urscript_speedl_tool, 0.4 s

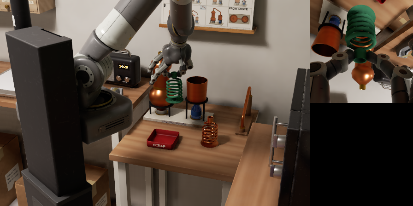R 64 643 1668, -8 87 49, -99 0 -17, 18, tips 0 -24 175, 30 95 176, 0 17 177, -30 94 176. Base. Camera 939, -1 42 91, 100 2 0

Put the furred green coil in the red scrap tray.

speedl(in_tool([0.168, 0.109, 0.090, 0.06, -0.01, 0.13]), a=5)
rq_move(250)
set_thumb([0.000, 0.000, 0.000])
set_index([0.000, 0.000, 0.000])
set_middle([0.000, 0.000, 0.000])
set_ring([0.000, 0.000, 0.000])
set_base([0.000, 0.000, 0.000])
